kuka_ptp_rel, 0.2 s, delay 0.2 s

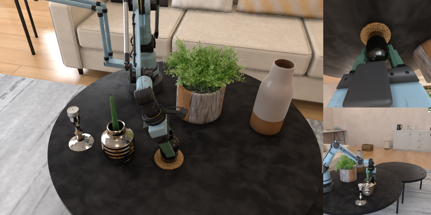R joints -18 33 128 20 89 93, 395 207 486, -9 33 -94, -97 -26 0, 61. Camera 1006 341 1159, -75 -20 -63, -25 97 0

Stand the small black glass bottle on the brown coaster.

PTP_REL {A1 0.03, A2 0.04, A3 0.07, A4 0.02, A5 0.08, A6 -0.04}
GRIP(86.1)
